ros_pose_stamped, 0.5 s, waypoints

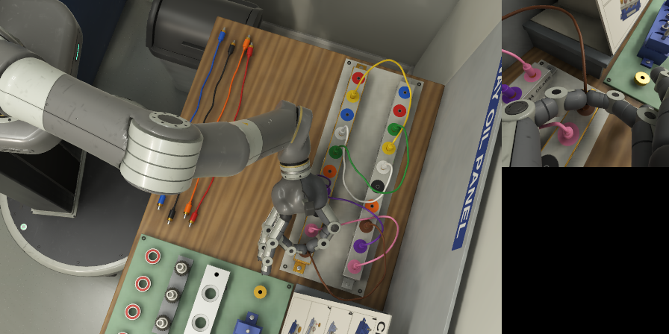R 651 -220 62, 25 -80 -55, -96 -29 -1, 0, tips 0 -11 158, 30 94 176, 0 10 161, -30 95 176. Base. Camera 543 -364 1408, -2 23 -97, 99 10 0
pose: {position: {x: 0.6508, y: -0.2196, z: 0.0616}, orientation: {x: 0.706, y: -0.526, z: 0.382, w: 0.280}}
gripper: {position: 0.0000}
thumb: {thumb_x: 0.0000, thumb_y: -0.0105, thumb_z: 0.1576}
index: {index_x: 0.0303, index_y: 0.0943, index_z: 0.1764}
middle: {middle_x: 0.0000, middle_y: 0.0099, middle_z: 0.1610}
ring: {ring_x: -0.0303, ring_y: 0.0949, ring_z: 0.1760}
base: {forward: 0.0000, left: 0.0000, turn_left: 0.000}

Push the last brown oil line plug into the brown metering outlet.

pose: {position: {x: 0.6496, y: -0.2187, z: 0.0595}, orientation: {x: 0.709, y: -0.527, z: 0.376, w: 0.280}}
gripper: {position: 0.0004}
thumb: {thumb_x: 0.0000, thumb_y: -0.0166, thumb_z: 0.1578}
index: {index_x: 0.0303, index_y: 0.1148, index_z: 0.1646}
middle: {middle_x: 0.0000, middle_y: 0.0132, middle_z: 0.1591}
ring: {ring_x: -0.0303, ring_y: 0.1164, ring_z: 0.1638}
